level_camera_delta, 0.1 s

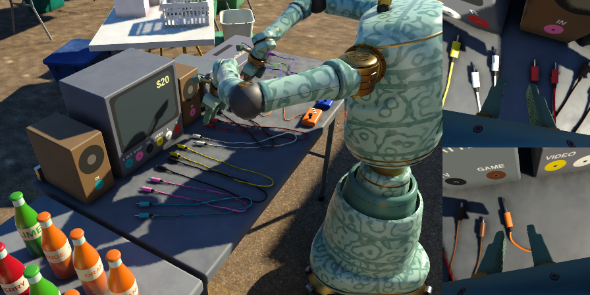R 61 731 1408, -33 93 17, 46 0 89, 32. L -73 730 1188, -31 93 22, 53 -2 85, 32. Base. Camera 804, -3 59 81, 100 4 0

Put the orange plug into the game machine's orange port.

R501500501500500500500 L501499501500500500500 B500514500
